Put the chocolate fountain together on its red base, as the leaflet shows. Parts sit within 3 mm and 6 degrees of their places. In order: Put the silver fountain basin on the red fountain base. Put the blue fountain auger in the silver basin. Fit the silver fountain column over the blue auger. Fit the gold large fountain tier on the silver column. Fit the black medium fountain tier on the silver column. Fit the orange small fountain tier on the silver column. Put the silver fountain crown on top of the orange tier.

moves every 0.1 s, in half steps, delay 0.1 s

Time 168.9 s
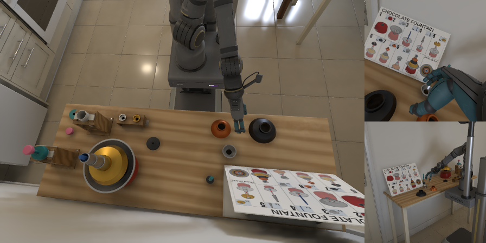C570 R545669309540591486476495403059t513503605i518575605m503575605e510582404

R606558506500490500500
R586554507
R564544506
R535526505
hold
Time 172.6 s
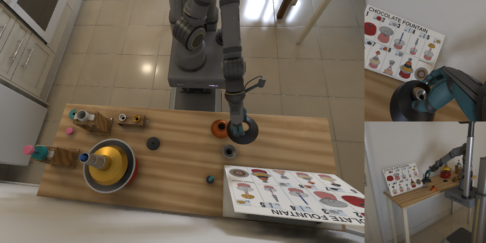C570 R538661302538591482466496406041t513511604i518565605m503565605e517585404

R392424472500520500500e500504516
R392426472500520500500e499500504
R390428473500522500500
R388428473500522500500
R388430473498524500500
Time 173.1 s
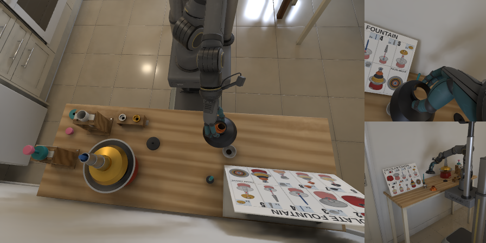C570 R514645296536590476452496412041t513511604i518565605m503565605e516585407

R388432471500522502500
R388434471500524502500
R386436471500522500500
R386436471500522500500
R384438472500522500500
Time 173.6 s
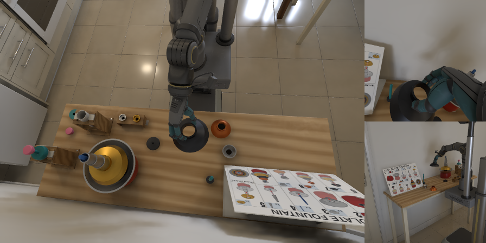C570 R490630290531591471438496422041t513511604i518565605m503565605e515584401

R384440472500522500500
R384444472498522500500
R382448470498522500500
R382452470500520502500
R380454468500520500500
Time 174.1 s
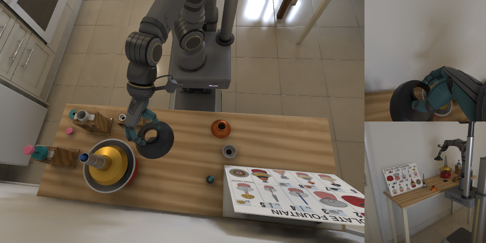C570 R464617284526591466426496433041t513511604i518565605m503565605e503581392

R380456468500518500500m501495499
R378462469498518500500
R376472469498518502500e385528461
R374484469498516502500
R376500469498516500500
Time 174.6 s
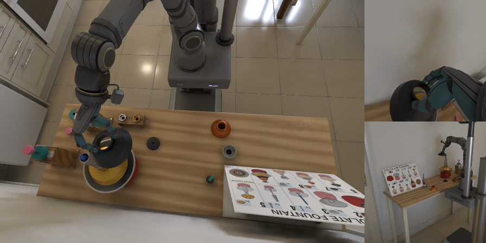C570 R440609278521591463418496443041t513511604i518565605m503565605e478583384

R382514470500514500500
R407526474
R434528482500506502500
R466520491
R487510496
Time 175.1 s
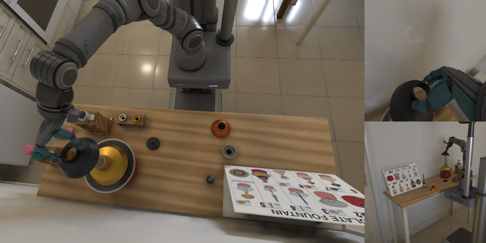C570 R416612272518591462413496450041t513511604i518565605m504565605e462592373

hold
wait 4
R502498500
hold
R502498502
hold
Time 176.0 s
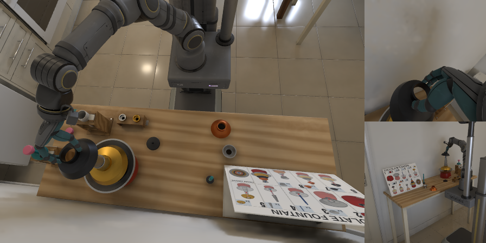C570 R415614271517591461413495451041t513511604i518565605m504565605e462592373

hold
Rt503521496i498486497
hold
R500510500502500502500
R500530500505500503500
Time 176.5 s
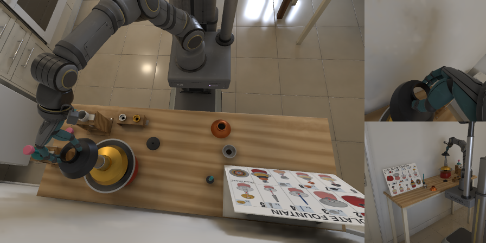C570 R415614271517591461413495451041t514511604i517565605m504565605e462592373

R500556502507500505500
R500578502507500505500
R500588502
R500590500
R500578500502500500500
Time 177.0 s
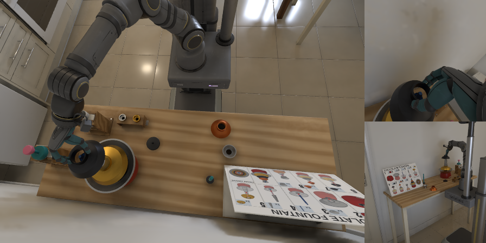C570 R415626272514593465413495451041t514511604i517565605m503565605e463591374

R498562500t500520496e490504502
R500546500e492504501
R500538500e492504501
R500538500
R500536500
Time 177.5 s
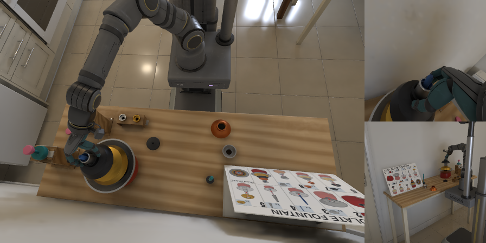C570 R415640272514593466413495451041t513511604i517565605m503565605e462592375

R500536500t501518497i500488498m500497500
R500534500t500516498i500489498
R500528500t500518497i500488498
R500516500t500515498i500489498
Rt501517497i500487498
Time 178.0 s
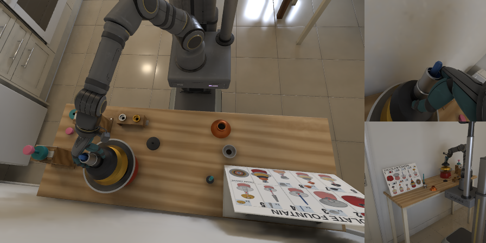C570 R415648272514593466413495451042t513511604i517565605m503566605e461593374

R500502500t502519497i500486498m501495500
Rt502520496i499486497m500495499
hold
Rt501510499i499493499m500497500
R500500500500500500500t499500500i501500500m500500501
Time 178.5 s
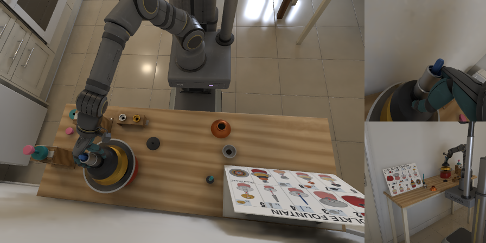C570 R415648272514593466413495451042t513511604i518565605m503566605e461593374

Rt500499500i500501500m500501500
Rt500498500i500501500m500502500
R500498498t500498500i500502500m500503500
R500498498t500498500i500503500m500503500
Rt500495500i500506500m500506500
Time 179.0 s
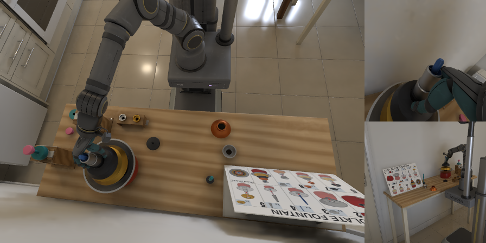C570 R415648272514593466413495451047t513508604i518568605m503568606e461593374

Rt500496500
R499498504t500498500
R493488519
R488476542
R498464567500496500500
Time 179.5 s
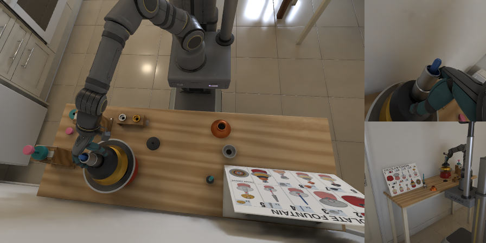C570 R414647274514593466413495451056t513505604i518573605m503574605e461592375

R521462582500488500500t500502500i500499500
R557470580502478498500t500506500i499496500m500498500
R586484570502468498500t500501500i499500500m500499500e558466572
R610502554504460497500t500506500i500496500m500497500e555474564
R618514542504454499500t500499500i500501500m500499500e538484561
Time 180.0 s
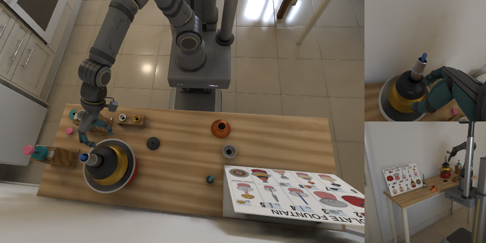C570 R424641290519593468421495439052t513508604i517572605m503573606e470584388

R622524531504448497500e513496559
R623526525502446498500i500501500e485506561
R625530523502444498500
R625532521502442498500
R624536519502440498500
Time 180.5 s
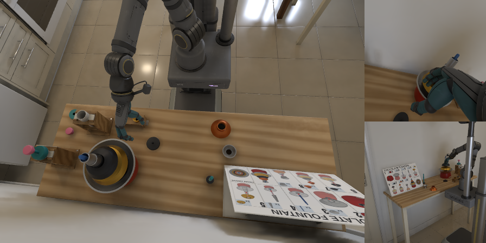C570 R451647297529593479449497414051t513508604i518572605m503572606e473583401

R624540515500440498500
R622544515500440500500
R620546516500442500500
R618550516500442500500
R616552516500446500500
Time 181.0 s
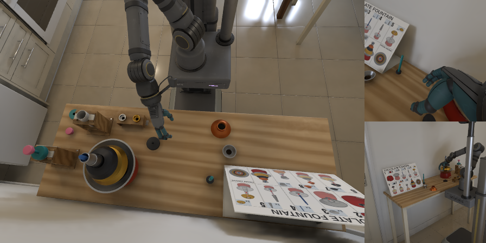C570 R478656302535594494491497400051t513507604i518572605m503572606e462589405

R616556518498448500500
R614558519498452500500
R613560521498454500500
R609562523498460500500
R603564526500468500500
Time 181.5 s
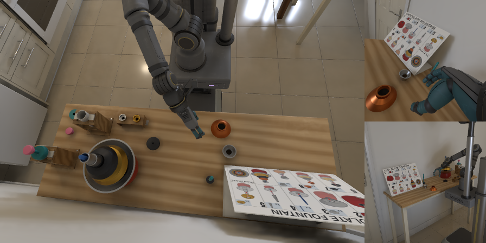C570 R503669306534594506529496404051t513507604i518572605m503572606e453593396

R595564526500478500500
R574554523
R553540518
R528520510
R513508504
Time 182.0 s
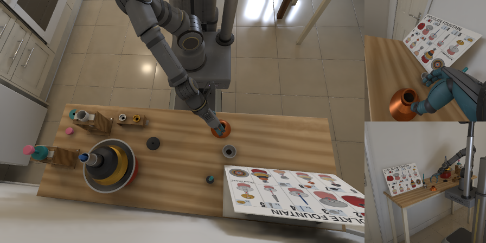C570 R521681312533594511541496409051t513507604i518572605m503572606e455593382

hold
hold
R500502500
R504520501
R510542502
R513554504
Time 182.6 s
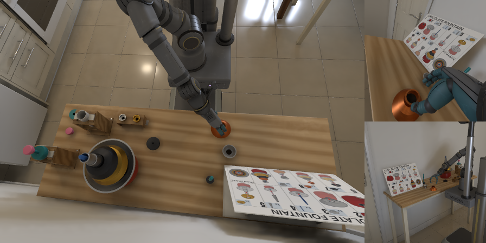C570 R522682312533594510541496409051t513507604i518572605m503572606e457593380

R513552504t500503500i500497500m500497500
R509536503t500509500i500492500m500491500
R506520501t500504500i500495500m500494500
R502508500t500506500i500497500m500498500
R500502500t500501500i500498500m500498500
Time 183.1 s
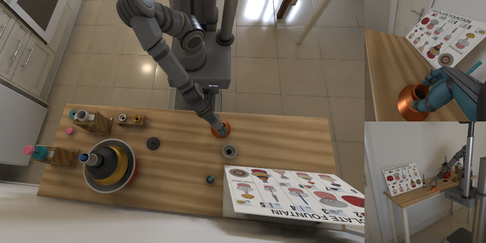C570 R525691313533594511541496409042t513512605i518567605m503566606e458595372

Rt500504500i500495500m500495500
Rt500504500i500495500
Rt500503500i500498500m500499500
R498496498t501511498i500495499m500498499
R489476496t501519496i500490498m500496498
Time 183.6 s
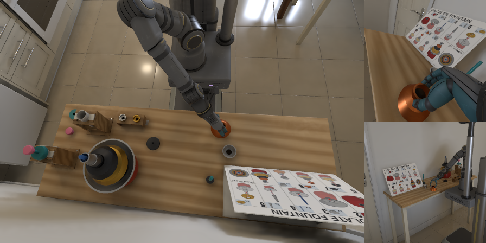C570 R525692313533594511541496409037t513514605i518564606m503563606e458595372

R478450491t501520496i500489498m500494498
R459422484t501520495i499486497m500492498
R442402479
R429392473t502519495
R422390470
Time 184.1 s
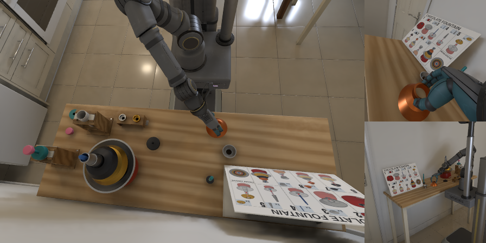C570 R517678310533594510541496409034t512516604i517563605m503563605e455594382

R418392468500502498500
R416394469500508498500
R412396467500520500500
R412400467500532500500
R414406467500542500500
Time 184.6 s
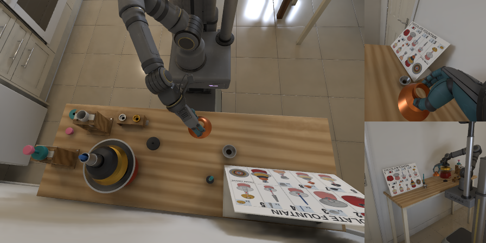C570 R499654303534594508534495406034t513516604i517563605m503562605e451595396

R416412469500546500500
R416420471500548500500
R418428470500548500500
R421434472500548500500
R422438470500548500500
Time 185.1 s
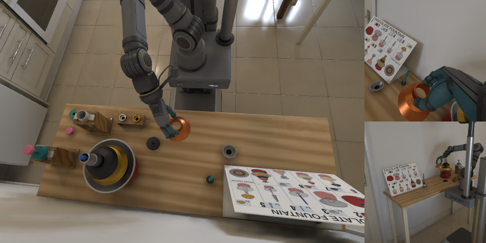C570 R480636296535594496500495400034t513516604i517563605m503562605e459590402

R422442470500548502500
R422446470500546502500
R420450470500546500500
R418454470500548500500
R414458469500548500500
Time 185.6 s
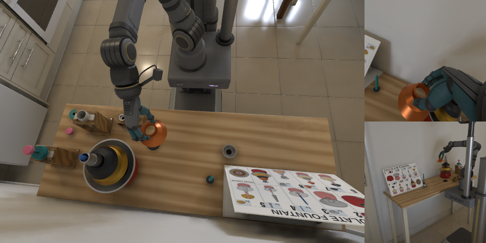C570 R463624290531594484465496406034t513516604i517563605m503562605e470584400

R414460467500548502500
R410460466498548502500
R405464464498548502500
R397470461498548500500
R390480456500546500500
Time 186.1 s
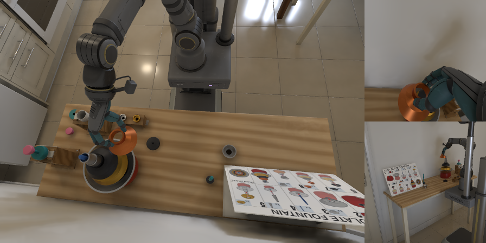C570 R445616283524594475436495423034t513516604i517563605m503562605e476582390

R383492453500546500500
R383502453500542502500
R401510461500532502500
R424514469500520502500
R456512480
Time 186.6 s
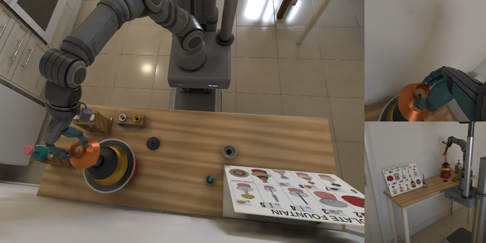C570 R421613274515594468415496447034t513516604i517563605m503562605e464590375

hold
hold
R500500500t500519496
hold
hold
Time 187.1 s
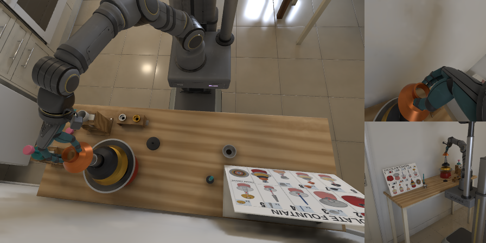C570 R415614271513594468413495451034t512516604i517563605m503562605e462594371

hold
R500508502
R499520506
R499538506
R500552502t502520495
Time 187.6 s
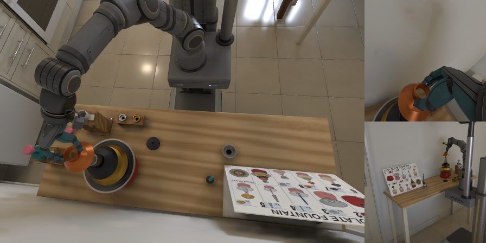C570 R415616272513594468413495451034t511516604i517563605m503562605e462593372

R500558500e494500513
R500558498e493500509
R500550500e493502507
R500544500e497498505
R500540500
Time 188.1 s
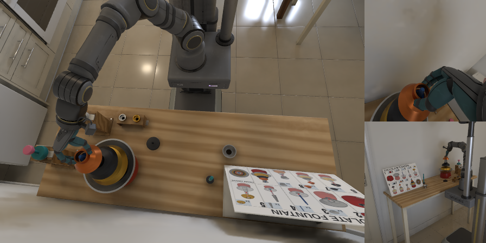C570 R415628272513594468413495451034t511516604i517563605m503562605e461592374

R500538500
R500538500
R500534500
R500522500
Rt503520495
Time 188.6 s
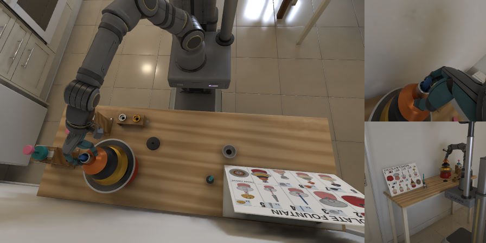C570 R415637272513594468413495450034t511516604i517563605m503562605e461592375

hold
hold
Rt501515497i500490498m501495499
R500498498t500505500i500497500m500498500
Rt499500500i500501500m500501500
Rt500499500i500501500m500501500
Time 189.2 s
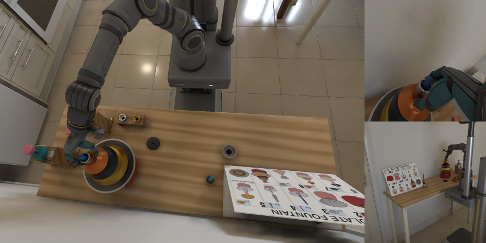C570 R415637272513594468413495451035t513515605i518563605m503562606e461592375

Rt500499500i500502500m500502500
Rt500498500i500502500m500503500
Rt500494500i500506500m500506500
hold
R494492515t500496500i500503500
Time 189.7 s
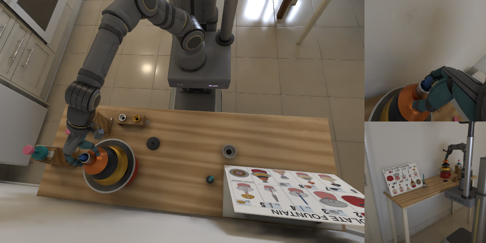C570 R415637272513594468413495451045t512511605i518568606m503568606e461592375

R487480536
R498470563
R520468578t500499500i500501500m500502500
R559482578500502500500t500494500i500507500m500507500
R593500566t500491500i500509500m500510500
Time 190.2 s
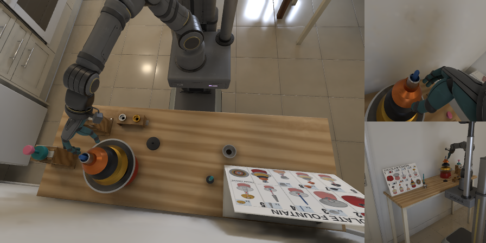C570 R416632283513594467413495451050t512508605i518571606m503571606e465588382

R619520548
R629534533502502498500
R631544522502504498500
R630548514e639508498
R629548510500504498500
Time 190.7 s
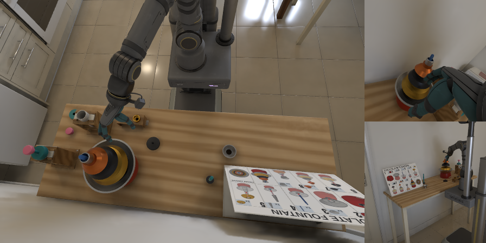C570 R442638292512594467412495453068t512499605i518579606m503580606e495580388

R626550505
R626554503500504498500
R623556499
R623558497500504498500
R623560495
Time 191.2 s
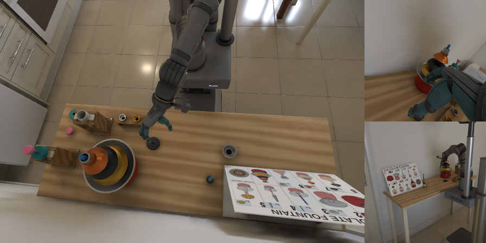C570 R470650293512593466411495455068t512499605i518579606m503580606e519585390

R621562495500502498500
R618564494498502498500
R618568494
R618570492500504498500
R616572490
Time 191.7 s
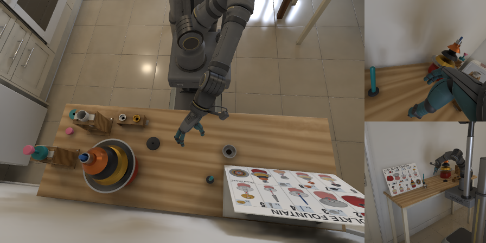C570 R497664292512593464410495457068t512499605i518579606m503580606e535595392

R614574490500502500500
R610576491
R606576492500500498500
R588568492500502498500
R568556493
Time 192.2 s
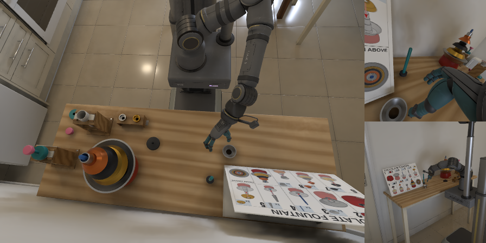C570 R522681290511593464409495459068t512499605i518579606m503580606e549610393

R540536496
R518516497
hold
hold
hold
hold
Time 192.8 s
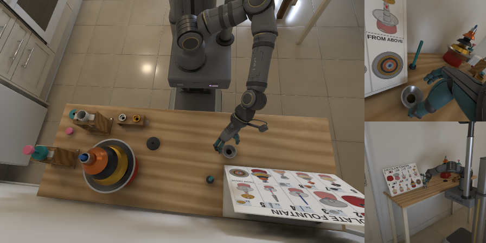C570 R529687290511593464409495459068t512499605i518579606m503580606e553617393

hold
hold
R498500498
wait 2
R501520492
R504540487
R505554483
R504552485t500502500i500498500m500498500
R500536490t500507500i500493500m500492500
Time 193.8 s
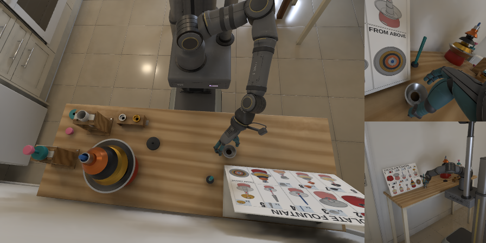C570 R530692288511593464409495459068t512499605i518579606m503580606e554621390

R499520494t500511500i500489500m500489500
R500508498t500510500i500490500m500489500
R500502498t500510500i500490500m500488500
Rt500510500i500489500m500488500
Rt500502500i500499500m500494500
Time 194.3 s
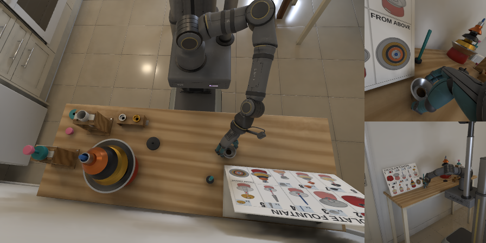C570 R531697287511593464409495459044t512510605i518567606m503567606e555624388

Rt501499499i500498499m500499499
Rt501506499i500495499m500499499
Rt501513498i500490498m500497498
Rt501517497i500489498m500495498
Rt501515498
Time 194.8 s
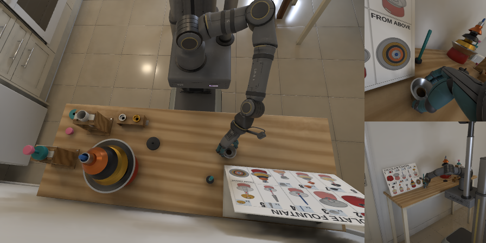C570 R531697287511593464409495459037t513512604i518564605m503561605e555624388

Rt501516498i499489499m501494499
hold
R496496501
R490478500
R478454499
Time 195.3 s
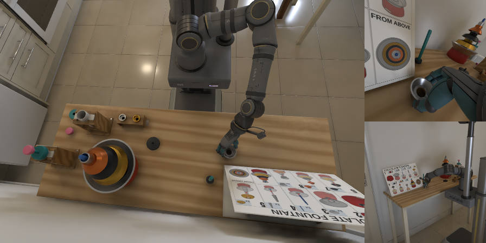C570 R531697287511593464409495459036t512513604i518562605m504560605e555624388

R458426503500498500500
R438410508
R423400512
R415400515500498500500
R410402518
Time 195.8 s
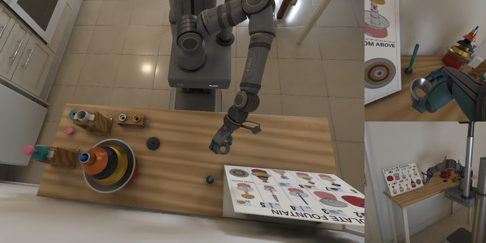C570 R523684287512593464409495458036t512513604i518562605m504560605e550612390

R405406517500498500500
R403410515500498500500
R403412511
R400414510500498500500
R398414506500498500500
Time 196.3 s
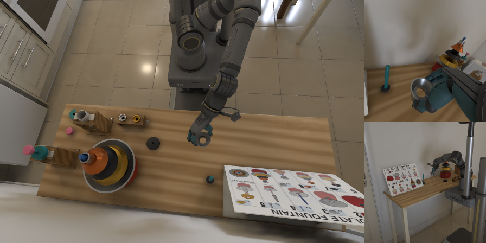C570 R503663291513592464410495457036t512513604i518562605m504560605e538597394

R395418502
R394420496500498500500
R393422490500498502500
R391424487500496500500
R388426483
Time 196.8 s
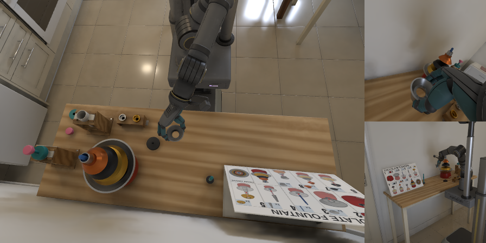C570 R481645292514593465411496455036t512513604i518562605m504560605e524588393

R387430479500498500500
R388436473500498502500
R390442469
R400452469500498500500
R412454471498498500500e339496507
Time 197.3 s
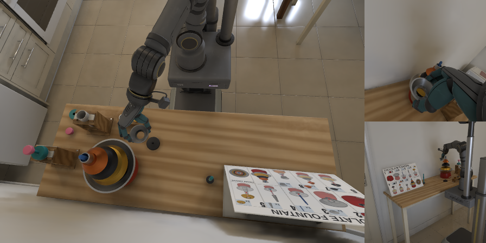C570 R454628287514593466412496453036t512513604i518562605m504560605e505581387

R420458470e335510510
R411460463496498501500e345528492
R396468454
R387480449500498500500
R387492449
